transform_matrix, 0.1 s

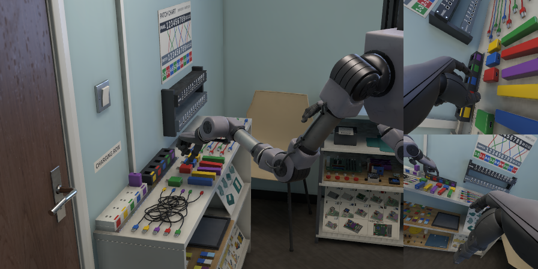R 498 -128 153, 8 40 -92, 86 44 26, 96, tips 15 -12 123, 26 105 124, 5 106 125, -16 106 122, -40 102 103. L 658 387 80, 25 34 -91, -96 17 -20, 16, tips 21 -34 124, 25 -96 125, 5 -34 76, -11 -33 67, -26 -32 61. Base. Camera -812 1231 785, 80 -50 -34, -54 -84 -3
right matrix: -0.509 0.858 0.075 0.498 0.805 0.442 0.396 -0.128 0.306 0.262 -0.915 0.153; gripper: 0.096; thumb: 0.015 -0.012 0.123; index: 0.026 0.105 0.124; middle: 0.005 0.106 0.125; ring: -0.016 0.106 0.122; little: -0.040 0.102 0.103
left matrix: -0.083 -0.965 0.250 0.658 -0.924 0.169 0.343 0.387 -0.373 -0.202 -0.906 0.080; gripper: 0.016; thumb: 0.021 -0.034 0.124; index: 0.025 -0.096 0.125; middle: 0.005 -0.034 0.076; ring: -0.011 -0.033 0.067; little: -0.026 -0.032 0.061
base: 0.000 0.000 0.000

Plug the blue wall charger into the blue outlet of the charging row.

right matrix: -0.509 0.858 0.075 0.498 0.804 0.442 0.397 -0.128 0.307 0.263 -0.915 0.153
left matrix: -0.202 -0.929 0.309 0.667 -0.860 0.319 0.398 0.362 -0.468 -0.185 -0.864 0.077; index: 0.025 -0.095 0.125; middle: 0.005 -0.035 0.075; ring: -0.010 -0.033 0.068; little: -0.026 -0.032 0.062
